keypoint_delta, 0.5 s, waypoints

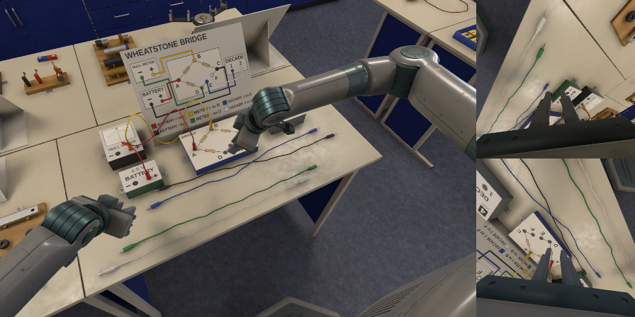R 6 686 546, -31 91 27, -31 17 -94, 24. L -282 697 335, -1 84 54, -94 -19 29, 24. Base. Camera 828, 2 81 59, 100 -3 0

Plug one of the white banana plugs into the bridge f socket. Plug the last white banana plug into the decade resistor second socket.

R573503479596510489629513486 L506488485451527407434532377 B500500500
